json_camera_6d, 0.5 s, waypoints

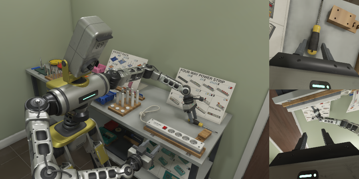R 85 265 937, 61 -33 72, -79 -31 53, 50. L 400 201 1343, 29 94 16, -63 32 -71, 50. Base. Camera 793, 5 -89 -45
{"right": {"position": [0.085, 0.265, 0.937], "rotation": [-0.051, 0.894, 0.445, -0.790, -0.309, 0.530], "gripper": 0.050}, "left": {"position": [0.400, 0.201, 1.343], "rotation": [0.724, -0.105, -0.682, -0.626, 0.317, -0.713], "gripper": 0.050}, "base": [0.000, 0.000, 0.000]}

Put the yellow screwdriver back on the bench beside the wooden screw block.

{"right": {"position": [0.085, 0.265, 0.937], "rotation": [-0.050, 0.894, 0.445, -0.790, -0.308, 0.530], "gripper": 0.050}, "left": {"position": [0.389, 0.147, 1.295], "rotation": [0.723, -0.106, -0.683, -0.626, 0.316, -0.713], "gripper": 0.050}, "base": [0.000, 0.000, 0.000]}
